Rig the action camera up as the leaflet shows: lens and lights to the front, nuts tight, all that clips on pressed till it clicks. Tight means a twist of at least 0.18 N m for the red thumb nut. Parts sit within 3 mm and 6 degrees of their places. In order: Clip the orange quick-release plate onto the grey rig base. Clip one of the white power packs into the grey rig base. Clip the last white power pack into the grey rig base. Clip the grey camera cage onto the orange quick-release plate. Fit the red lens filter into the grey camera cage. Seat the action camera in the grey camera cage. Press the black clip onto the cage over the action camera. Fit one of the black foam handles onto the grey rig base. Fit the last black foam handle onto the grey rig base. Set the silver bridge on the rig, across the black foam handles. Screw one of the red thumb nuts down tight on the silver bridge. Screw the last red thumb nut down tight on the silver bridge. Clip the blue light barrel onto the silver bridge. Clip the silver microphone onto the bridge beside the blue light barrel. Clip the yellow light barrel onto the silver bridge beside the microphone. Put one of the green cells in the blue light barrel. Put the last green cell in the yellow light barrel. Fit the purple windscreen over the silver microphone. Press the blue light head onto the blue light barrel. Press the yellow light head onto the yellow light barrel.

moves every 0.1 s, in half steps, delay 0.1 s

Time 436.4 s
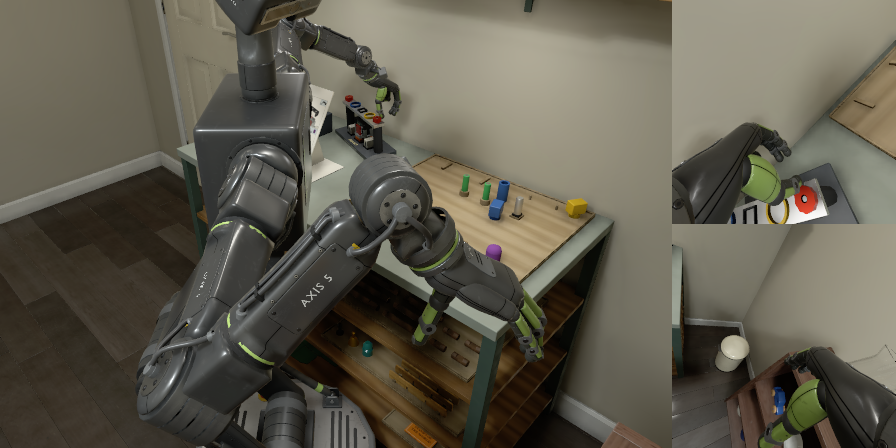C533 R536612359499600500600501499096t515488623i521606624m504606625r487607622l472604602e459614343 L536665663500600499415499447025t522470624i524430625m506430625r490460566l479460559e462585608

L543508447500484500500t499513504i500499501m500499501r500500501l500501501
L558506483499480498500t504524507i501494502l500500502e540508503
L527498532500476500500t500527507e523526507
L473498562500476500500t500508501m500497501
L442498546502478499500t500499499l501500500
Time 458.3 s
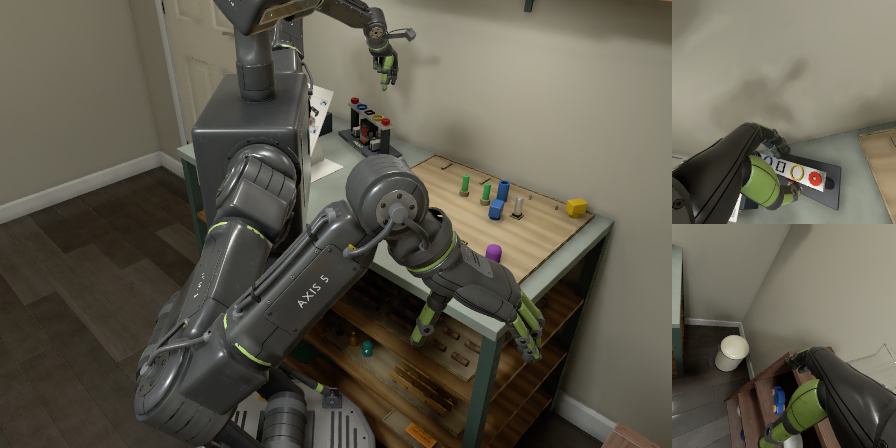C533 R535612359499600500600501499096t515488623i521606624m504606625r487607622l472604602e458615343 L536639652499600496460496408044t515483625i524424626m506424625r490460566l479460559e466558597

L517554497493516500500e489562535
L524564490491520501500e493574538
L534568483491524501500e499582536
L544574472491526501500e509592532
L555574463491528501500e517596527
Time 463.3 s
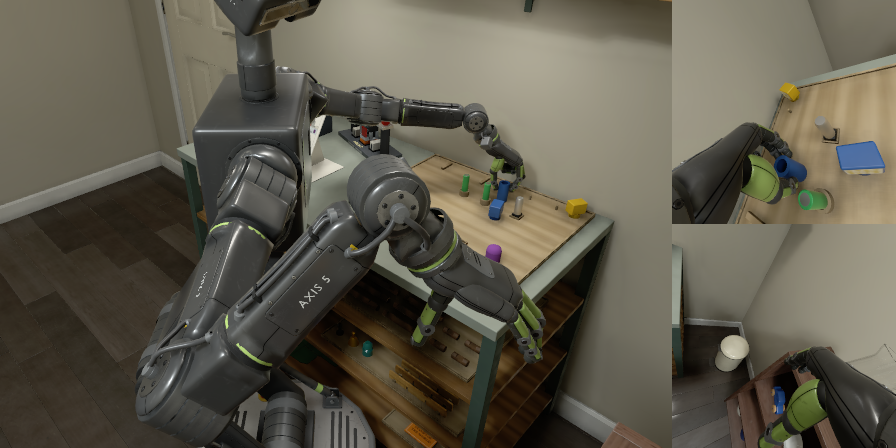C533 R535612359499600500600501499096t515488623i521606624m504606625r487607622l472604602e458615343 L614687579500600500400500508024t515472625i524434626m506433626r490460566l479460559e515631587

Lt501480493i498508497m500507496r500500497l500500498
Lt503470488i498513495m499512494
Lt503472489m499513495r500500497l501500497
L498494501i498515495m499514494r500500497
L497470502l501499498
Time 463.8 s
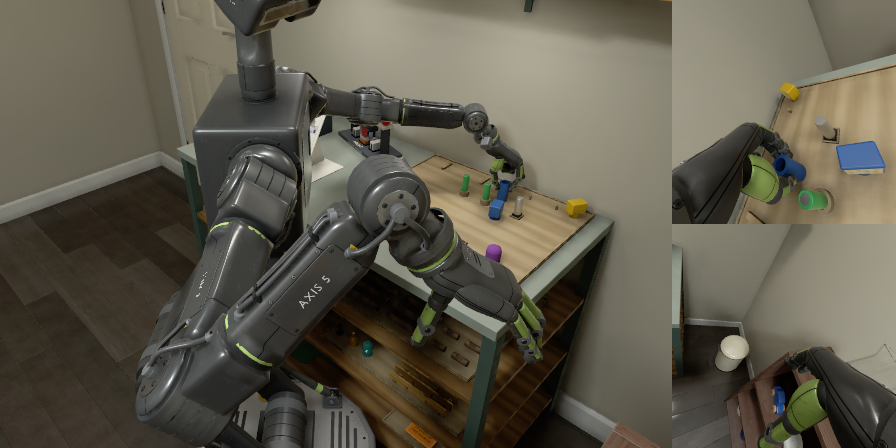C533 R535612359499600500600501499096t515488623i521606624m504606625r487607622l472604602e458615343 L614687579500600500400500508020t515469624i524435625m506434625r490460563l479460557e515631587

L490446511499496498500r500500497l500500498
L465442541499484498500
L436450571500470500500r500499497l500500498
L419460589500464500500
L415466594500462500500r500499498l500499498
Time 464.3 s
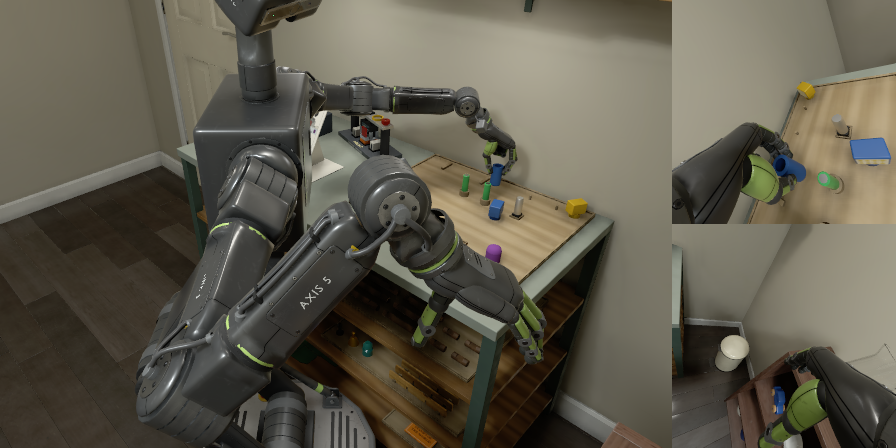C533 R535612359499600500600501499096t515488623i521606624m504606625r487607622l472604602e458615343 L605675590501600500400501492019t515469624i524436625m505434625r490459559l478460553e502624599

L418466594498460501500
L416466595498460501500r500499498l500499498
L416466595500462500500
L416468595500462500500
L417468593500462500500
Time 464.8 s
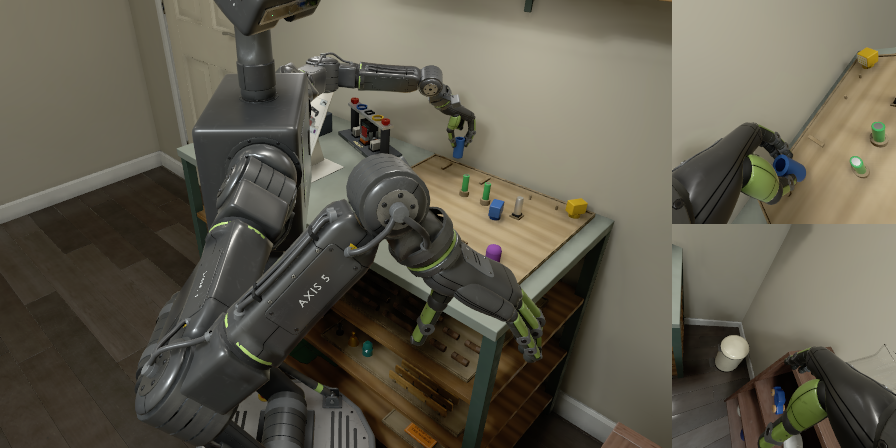C533 R535612359499600500600501499096t515488623i521606624m504606625r487607622l472604602e458615343 L584667613501600500409501459019t515469624i524436625m505434625r490458556l478459551e485613607

L415466594501462502500
L415466594498462501500
L417468593498462501500
L417468593500462500500e456456497
L417468593501462502500e461460494
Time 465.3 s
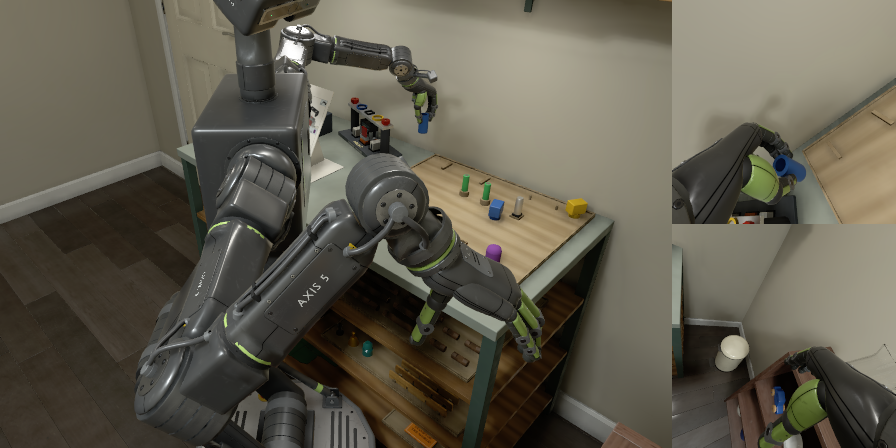C533 R535612359499600500600501499096t515488623i521606624m504606625r487607622l472604602e458615343 L561659639501600499429500429019t515469624i524436625m505434625r490458556l478459551e469595610

L418466594500460500500e471468495
L417468593500462500500e475474494
L415466594500462500500e483478496
L417466593501462502500
L417466593501460502500
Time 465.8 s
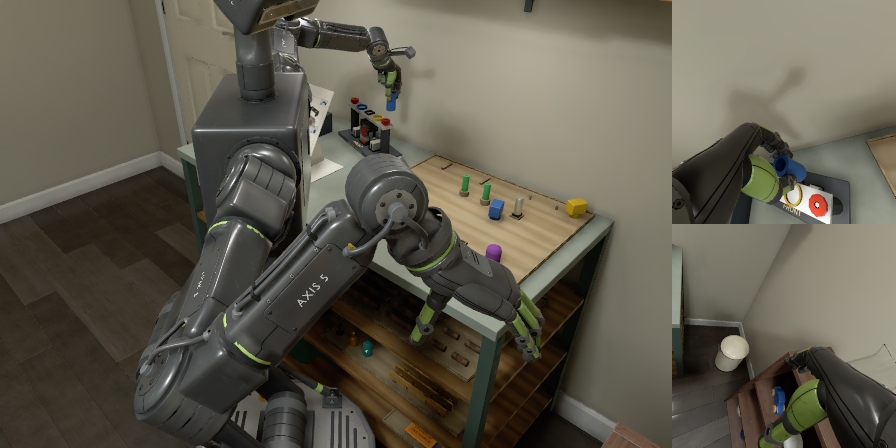C533 R535612359499600500600501499096t515488623i521606624m504606625r487607622l472604602e458614343 L538650665502600499460500409019t515469624i524436625m505434625r490458556l478459551e461586608

L419472589501462502500
L430494577500468500500
L447518559500476500500
L472536534501486502500
L492542510
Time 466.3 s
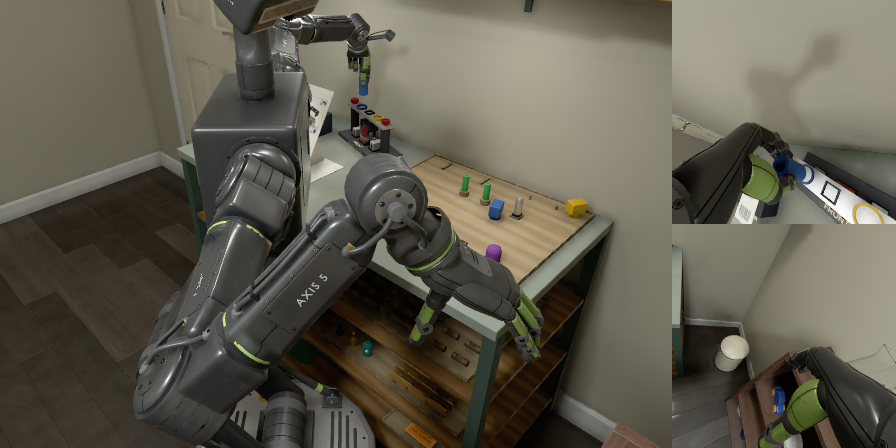C533 R535612359499600500600501499096t515488623i521606624m504606625r487607622l472604602e458614343 L518647688502600499490499400019t515469624i524436625m505434625r490458556l478459551e463588609

L502530499
hold
hold
hold
hold
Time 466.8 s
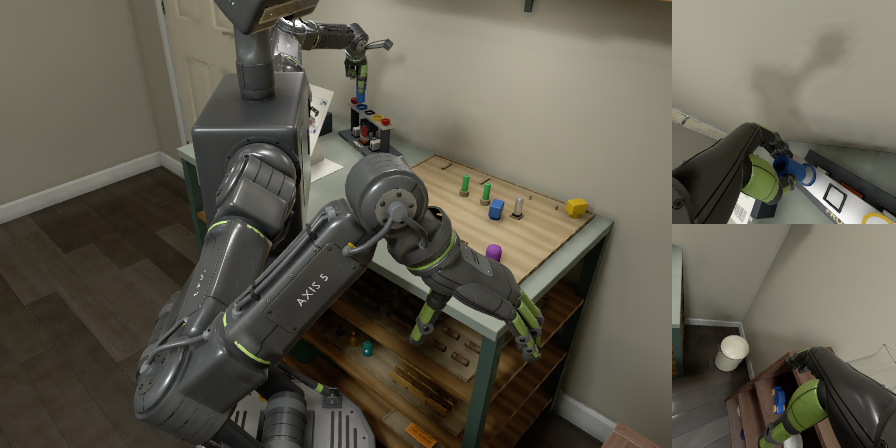C533 R535612359499600500600501499096t515488623i521606624m504606625r487607622l472604602e458614343 L517654689501600500492500400019t515469624i524436625m505434625r490458556l478459551e464590609

hold
L503496498
hold
L502498496
L501498497
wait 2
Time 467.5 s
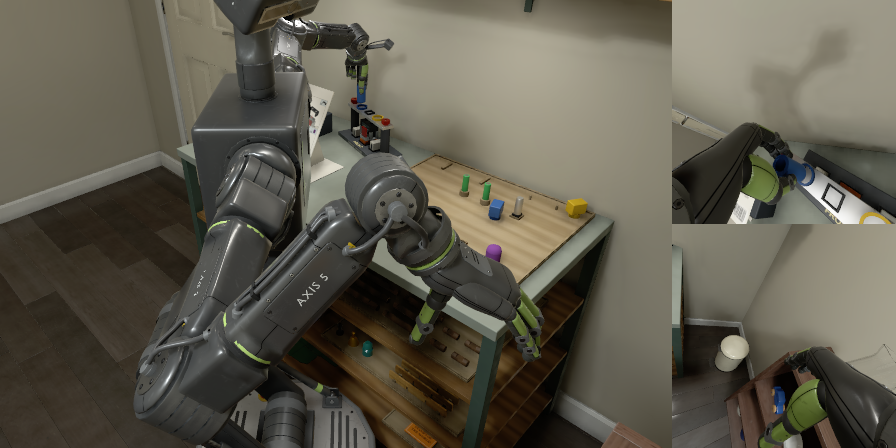C533 R535612359499600500600501499096t515488623i521606624m504606625r487607622l472604602e458614343 L518654689501600500492500400019t515469624i524436625m505434625r490458556l478459551e464591609

L504504495
L506512494
L506514494
L502512496
L501512497
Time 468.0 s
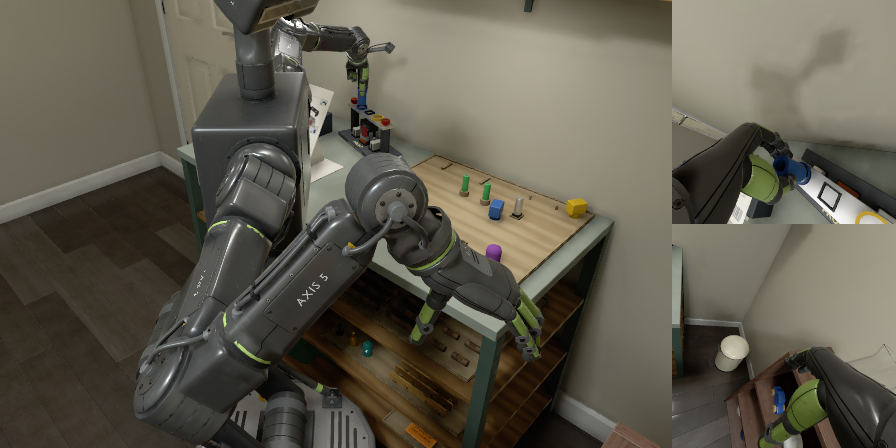C533 R535612359499600500600501499096t515488623i521606624m504606625r487607622l472604602e458614343 L519656689501600500492500400019t515469624i524436625m505434625r490458556l478459551e465591609

L502512499
hold
L501504497
hold
hold
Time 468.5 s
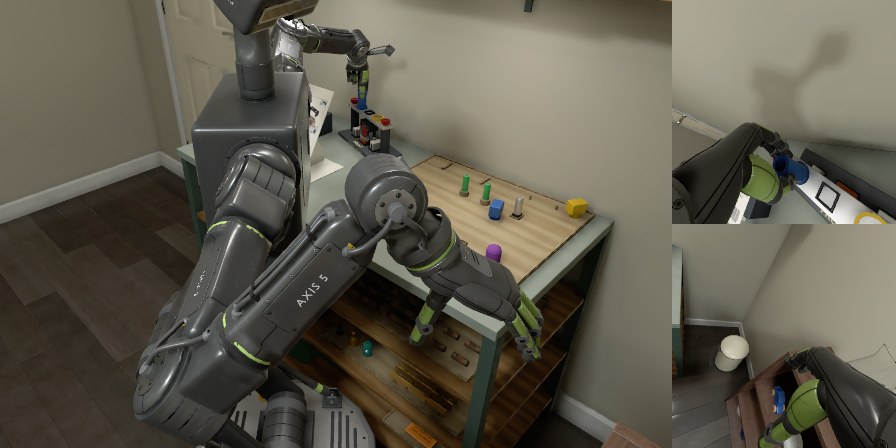C533 R535612359499600500600501499096t515488623i521606624m504606625r487607622l472604602e458614343 L519658689501600500492500400019t515469624i524436625m505434624r490458556l478459551e465592609

L501506497
L501510497
L501514497
L502516499
L503516498
L503516498
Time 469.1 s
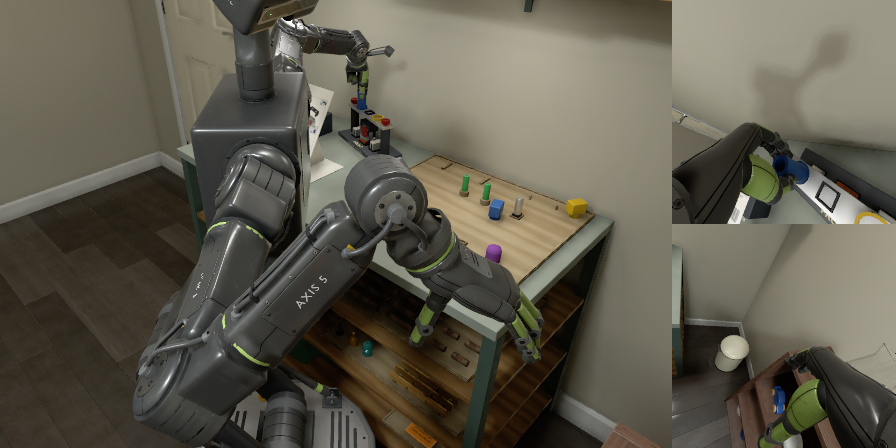C533 R535612359499600500600501499096t515488623i521606624m504606625r487607622l472604602e458614343 L518659689502600501493501400019t515469624i524436625m505434624r490458556l478459551e465592609

L502518499
L502520499
hold
hold
hold
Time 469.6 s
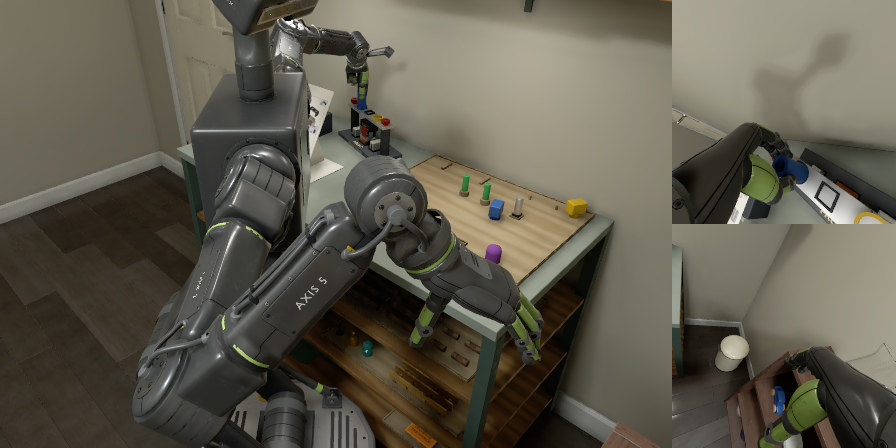C533 R535612359499600500600501499096t515488623i521606624m504606625r487607622l472604602e458614343 L518659689502600501493501400019t515470624i524436625m505434624r490458556l478459551e465592609

L506510498
L506504498t502480494i497511497m500510497r500499500
L507504500t501493498i499504499m500504499
Lt500501500i500499500m500499500r500501500
L503504498t500502500i501497500m500497500r500501500
Lt501504500i501495500m500495500
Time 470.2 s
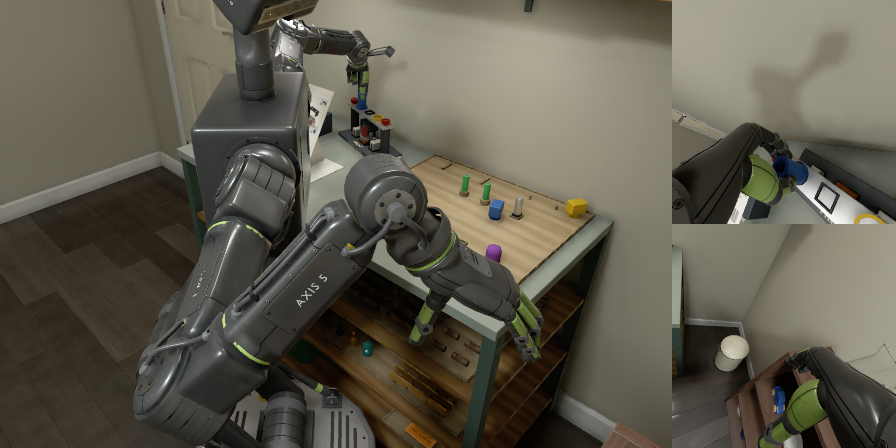C533 R535612359499600500600501499096t515488623i521606624m504606625r487607622l472604602e458614343 L519659689501600500493500400022t515472624i524436625m505434624r490458556l478459551e466592609

Lt501508500i500492500m500492500r500501504l500500503
Lm501493501l500501503
Lt500504500m501498501r500501507l501502506
L501492497l500501503
L501474497r500500504l500500502
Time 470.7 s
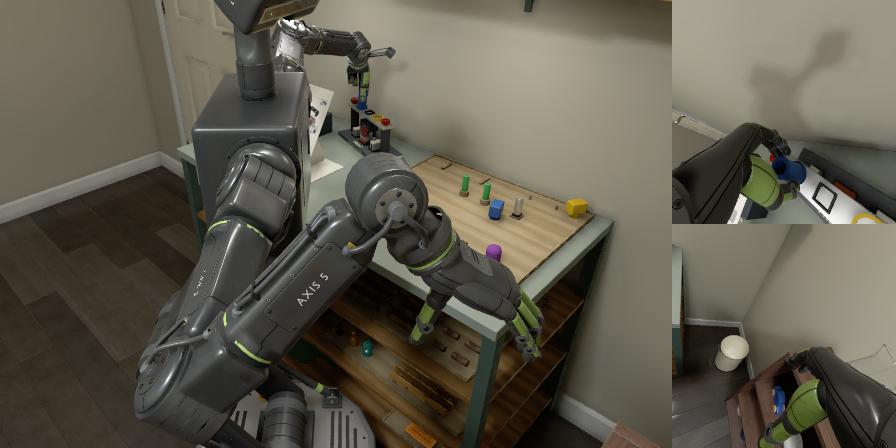C533 R535612359499600500600501499096t515488623i521606624m504606625r487607622l472604602e458614343 L519660689501600500492500400038t515479624i524427625m506425625r490460561l478460554e466593609

L500456500l500500502
L500452500r500500502
L499462498
L501478497l500500502
L502490499
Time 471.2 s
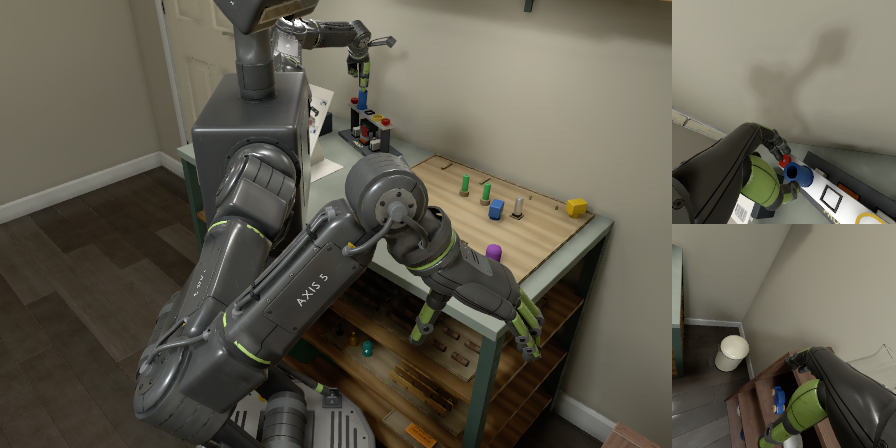C533 R535612359499600500600501499096t515488623i521606624m504606625r487607622l472604602e458614343 L519651689501600500492500400038t515480624i524427625m506427625r490460565l478461558e464590609

Ll501500501
Lt500495500i500505500m500506500
Lt500489500i500511500m500512500
Lt500489500m500512500
Lt500490500i499511500
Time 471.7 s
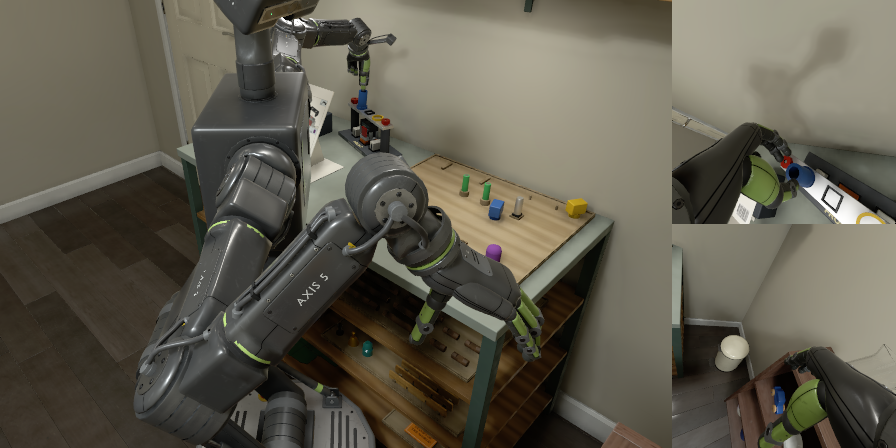C533 R535612359499600500600501499096t515488623i521606624m504606625r487607622l472604602e458614343 L519650689501600500492500400028t515475624i524431625m506432625r490460566l479461559e464590609

Lt500497500i499504500m500505500
Lt500498500i500504500
Lt500501500i500499500m500501500
Lt500493498i500504499m500503498r500500499l500500499
Lt500497500i500501500m500501500r500500501l500501500
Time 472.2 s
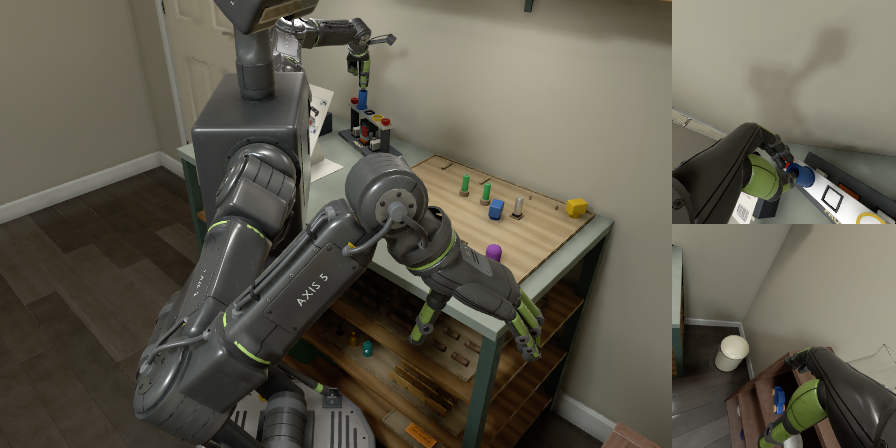C533 R535612359499600500600501499096t515488623i521606624m504606625r487607622l472604602e458614343 L519650689501600500492500400009t515466624i524441625m506442625r490460566l479461559e464590609

Lt500493498i499503499m500504498r500500499
Lt501486495i499507498m500508497r500500497l500500498
Lt500498500i500501500m500501500r499500500l500499500
L499500498t501494498i500503499m500502499r500500499l500499498
L498510501t499508503i501497501m500495502r500500502l500500502
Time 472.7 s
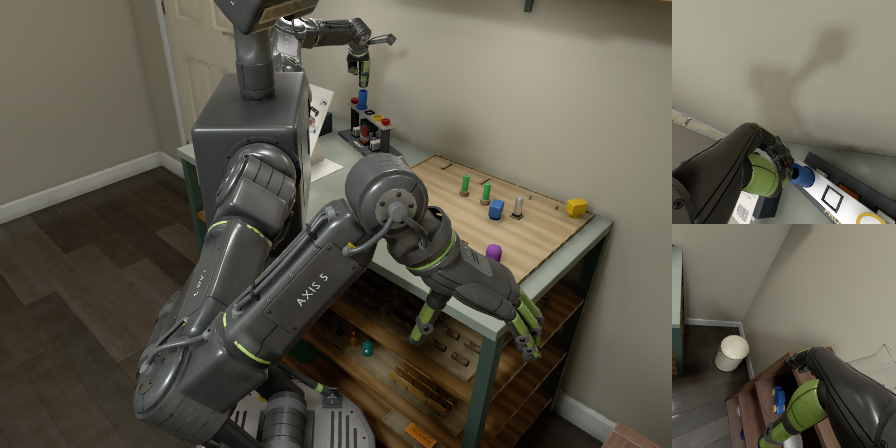C533 R535612359499600500600501499096t515488623i521606624m504606625r487607622l472604602e458614343 L519650689501600500492500400000t516457622i523445624m506446624r490460565l479460558e464590609

L498518501
L500518500l500500501
L499516498
L502520496m500496503
L505522497m500494504
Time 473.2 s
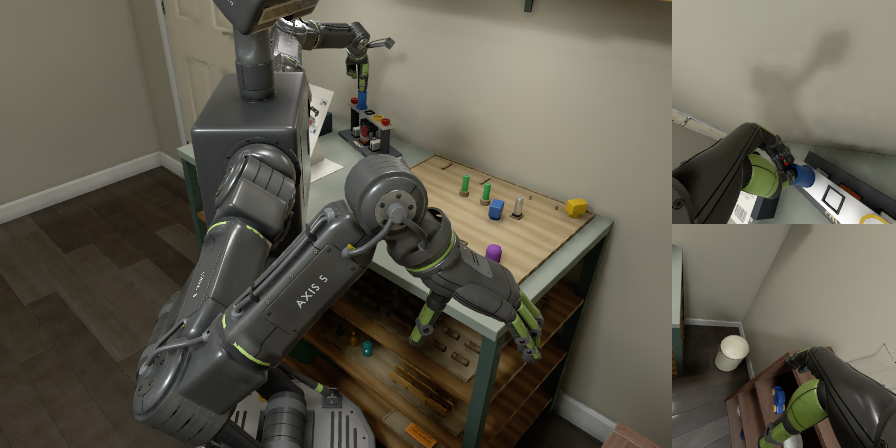C533 R535612359499600500600501499096t515488623i521606624m504606625r487607622l472604602e458614343 L518653689501600501493501400004t515464624i524443625m506447622r490460566l478460559e465591609

L505524497m501493505
L506526498m501490506
Lm501488507
L510524496m501486508
Lm501485509
Lm501483509
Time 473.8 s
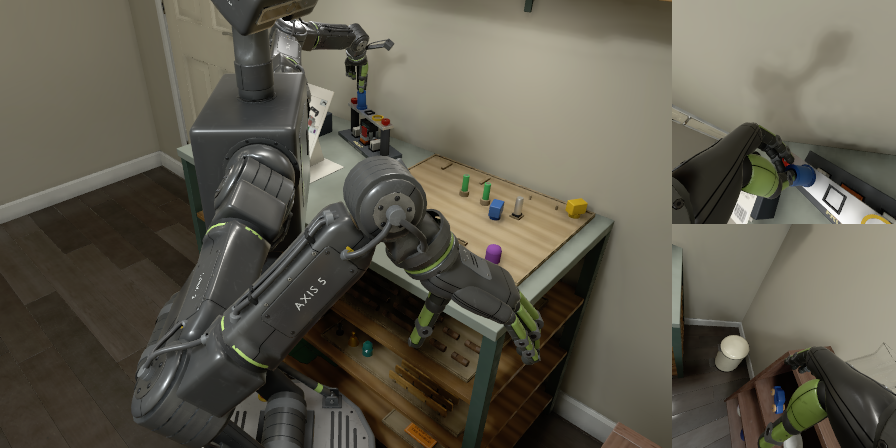C533 R534612359499600500600501499096t515488623i521606624m504606625r487607622l472604602e458614343 L518653689501600501493502400003t515464624i524443625m506449621r490460566l478460559e465591609

Lm501482510
L508530497m502480510
L510532496m502479510
L510534496m502481509
Lt500504501i499500500m501482508
L508536495t500506502
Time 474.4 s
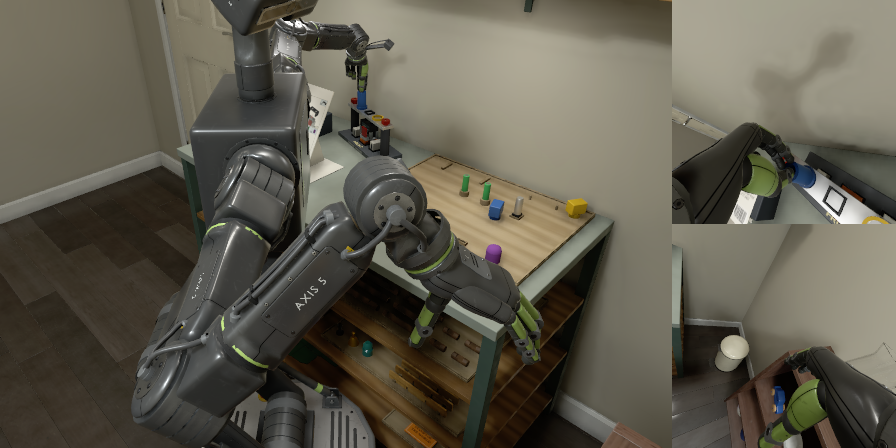C533 R535612359499600500600501499096t515488623i521606624m504606625r487607622l472604602e458614343 L518653690502600502493502400002t515460623i524442625m506443624r490460566l478460559e465591609

L509538492t500507502m501483507
Lt500508502
L508538495t500509502i500501500
Lt500511503m501484507
Lt500511503
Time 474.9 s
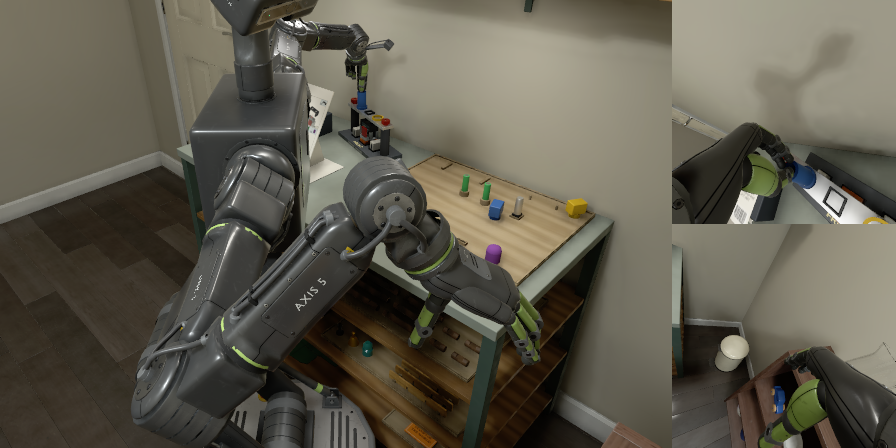C533 R534612358499600500600501499096t515488623i521606624m504606625r487607622l472604602e458614343 L518653690502600503493503400003t515460623i523442625m506442625r490460566l478460559e465591609

L510532494t500512503
L511498491t501513503
L518464484t501520503i500494500m501477506
L540460458497506499500t500520500i500486500m500470502
L559474425497512499500t500508499i500488500m499495496
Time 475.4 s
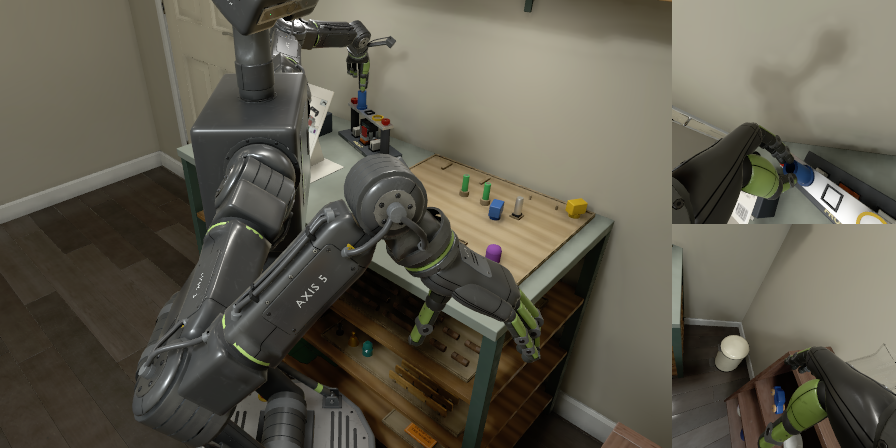C533 R535612359499600500600501499096t515488623i521606624m504606625r487607622l472604602e458614343 L520650688501600500492500400023t516472626i524441625m507427632r490460566l478460559e464590609

L573496402497516499500t499501498m499507495
L577508397500516500500t500496499i500498500m500513495
L575516398500516500500m500508497
L578520399497516499500
L577520402497516499500
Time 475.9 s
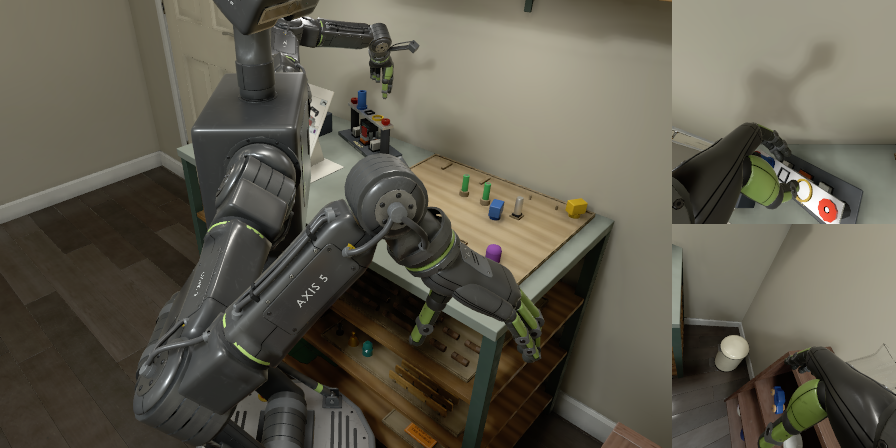C533 R535612359499600500600501499096t515488623i521606624m504606625r487607622l472604602e458614343 L538649664501600500479500402035t515478624i524429625m507427625r490460566l478460559e463588608

L578520399497516499500
L576518400498516501500
L576518400500516500500
L575520398499516498500
L575520398497514499500
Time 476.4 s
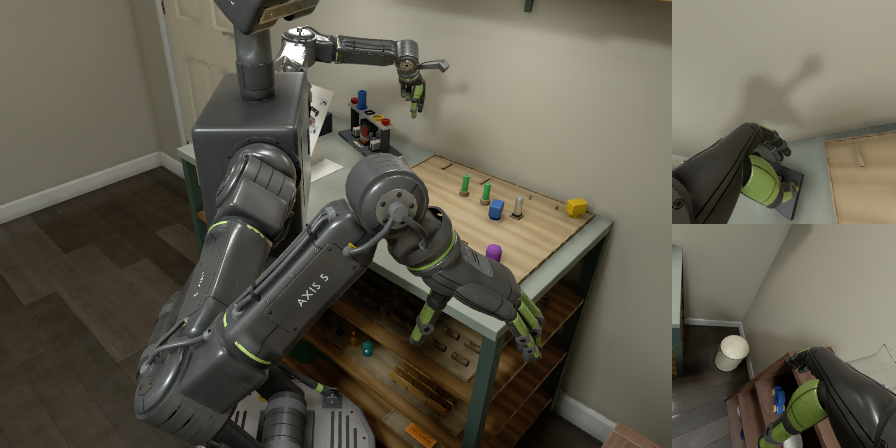C533 R535612359499600500600501499096t515488623i521606624m504606625r487607622l472604602e458614343 L559655636501600499465499406034t515478624i524429625m506428625r490460566l478460559e473600610

L576518400498514501500
L576518400500516500500
L576520400500516500500
L574520399498516501500e578548463
L575518398498516501500e581540456
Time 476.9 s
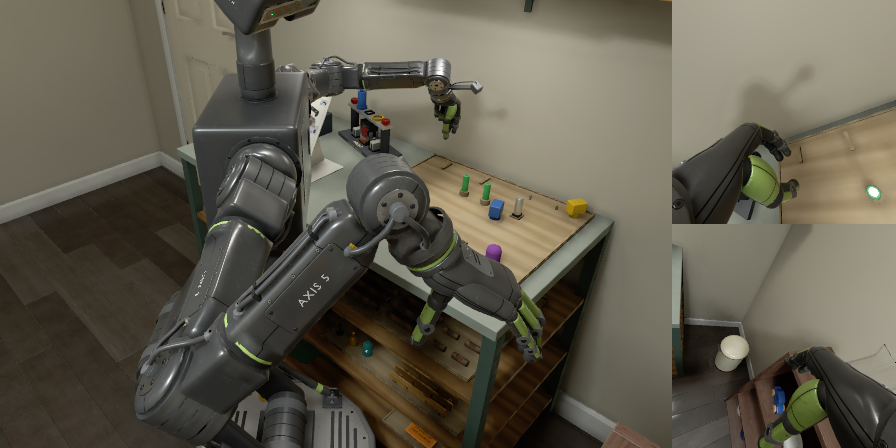C533 R535612359499600500600501499096t515488623i521606624m504606625r487607622l472604602e458614343 L580660609500600498452498412034t515478624i524429625m506428625r490460566l478460559e493618604

L575516401500516500500e578534451
L574518399499516498500
L574518399499516498500
L573520402500516500500
L573518402500514500500
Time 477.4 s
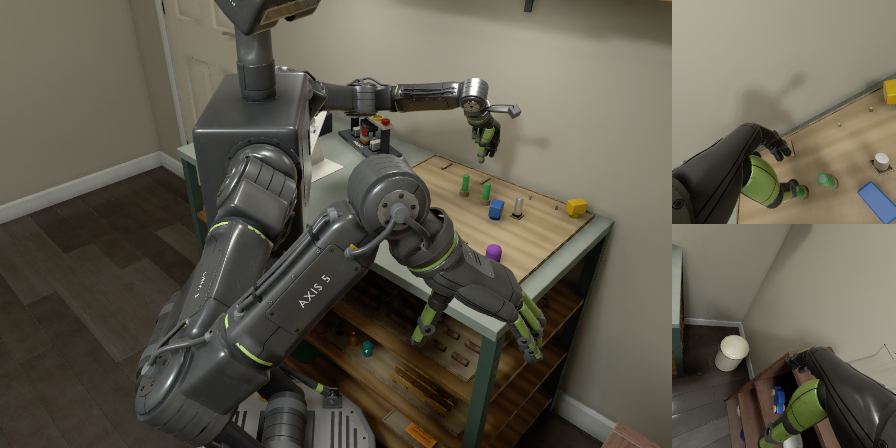C533 R535612359499600500600501499096t515488623i521606624m504606625r487607622l472604602e458614343 L601666581499600497439497421034t515478624i524429625m506428625r490460566l478460559e515628589

L571516403499514498500
L563516413499514498500
L543524440501510497500
L520530468501504497500
L505522490499502498500
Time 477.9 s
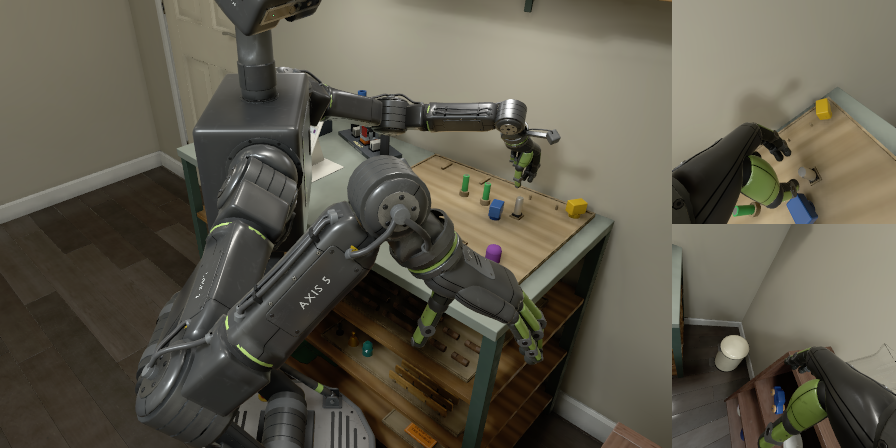C533 R535613359499600500600501499096t515488623i521606624m504606625r487607622l472604602e458615343 L619671557499600497429497429034t515478624i524429625m506428625r490460566l478460559e531631570

hold
hold
hold
hold
hold
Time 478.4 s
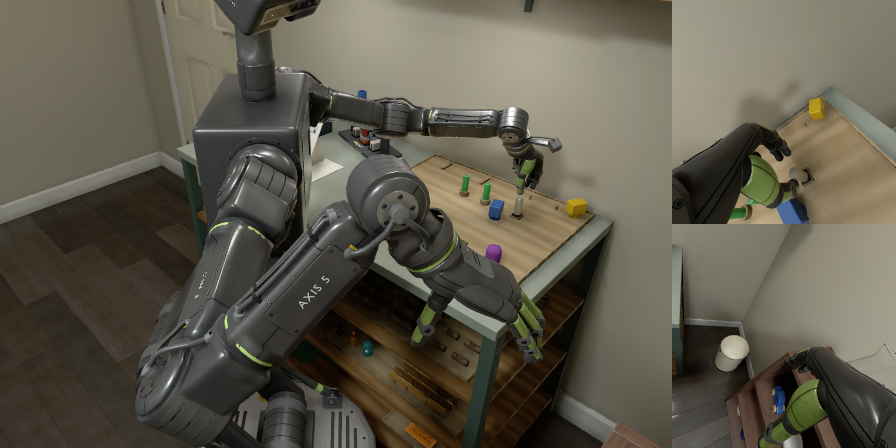C533 R535612359499600500600501499096t515488623i521606624m504606625r487607622l472604602e458615343 L620674555499600497429497430034t515478624i524429625m506428625r490460566l478460559e531632569

L496500505
L494500506
hold
hold
hold
L497510507504500500500
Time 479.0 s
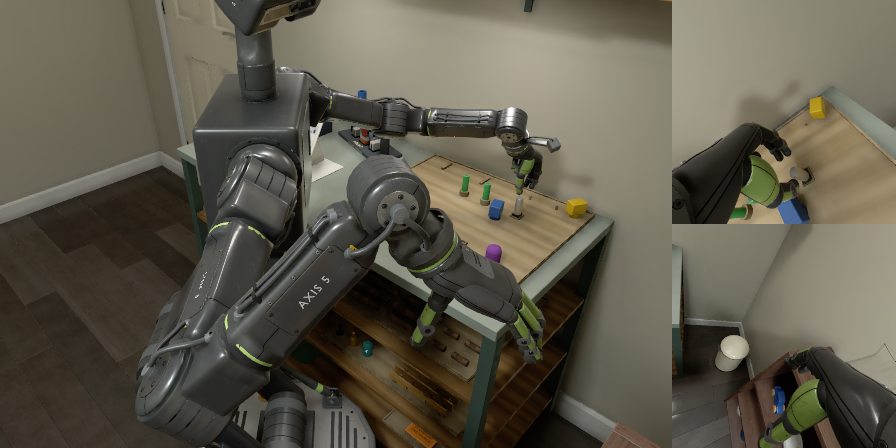C533 R535612359499600500600501499096t515488623i521606624m504606625r487607622l472604602e458615343 L620674556499600496429497430034t515478624i524429625m506428625r490460566l478460559e531632569

L493522511506500498500
L494528509
L496528505
L498528504e499504498
L499528503
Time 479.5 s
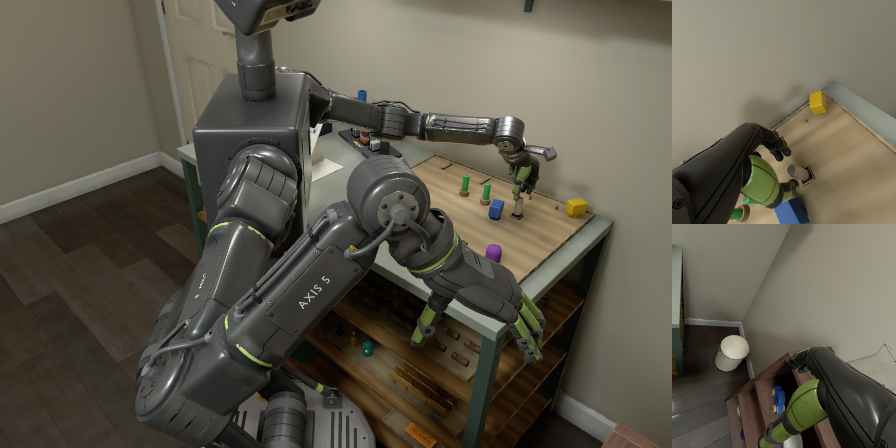C533 R535612359499600500600501499096t515488623i521606624m504606625r487607622l472604602e458615343 L619680557500600499429499430034t515478624i524429625m506428625r490460566l478460559e529635569

L499526503
L496524500t500496500i500505500m500505500
L497514502
Lt500496500i500505500m500505500
Lt500496500i500505500m500505500
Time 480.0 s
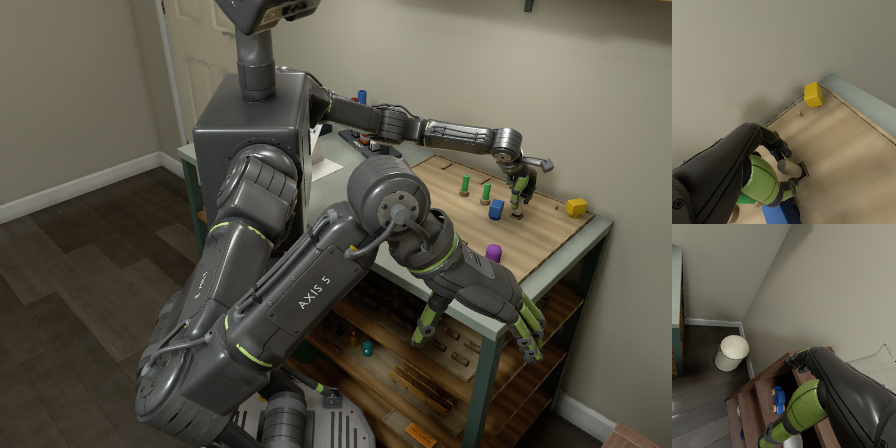C533 R535612359499600500600501499096t515488623i521606624m504606625r487607622l472604602e458615343 L619687557500600499429499430027t515475624i524433625m506432625r490460566l478460559e529636568

Lt500496500i500505500m500505500
Lt500496500i500505500m500505500
Lt500496500i500505500m500505500
Lt499496500i500505500m500505500
Lt499500500i500503500m500501500
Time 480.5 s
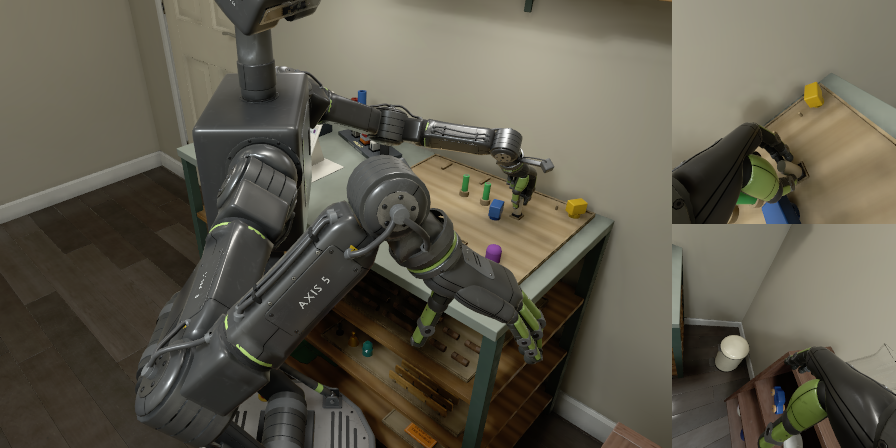C533 R535612359499600500600501499096t515488623i521606624m504606625r487607622l472604602e458615343 L619687557500600499429499430016t516470625i524439626m506439625r490460566l478460559e529636568

Lt500491497i499503498m500503498r500500499
Lt502483494i499506497m499506496r500500497l501500498
Lt503480493i498507497m499508496
L498494501t502486496i499507498m500507497r500500497l501500497
L498472501t502488496r500500497
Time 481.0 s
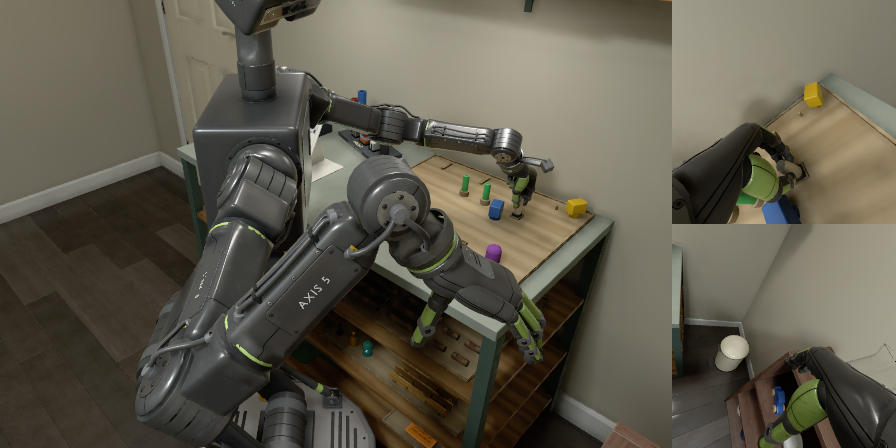C533 R535612359499600500600501499096t515488623i521606624m504606625r487607622l472604602e458615343 L619687557500600499429499430012t515467624i524441625m506440625r490460563l479460557e529636568

L496444505l500500498
L484416520t501487496m499507497r500500497l500500498
L469402541500502500500
L448420568500504500500t501486496r500499497l500499498
L431446589500506500500t502484495i498508497m500508497l500499498e434474587
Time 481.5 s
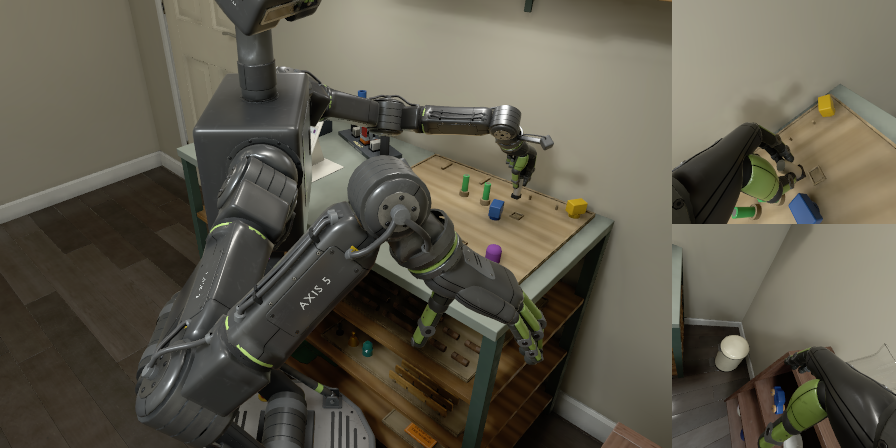C533 R535613359499600500600501499096t515488623i521606624m504606625r487607622l472604602e458615343 L616671561500600500428500430012t515468624i524441625m506440625r491460559l479460554e527631575

L421466599498508501500t502482494i498509496m500509496l500499498e417474590
L419476601498510501500t502481493i498510496r499499498l500499498e408470584
L419478603498510501500
L419476601500508500500r499499499
L419476601500508500500
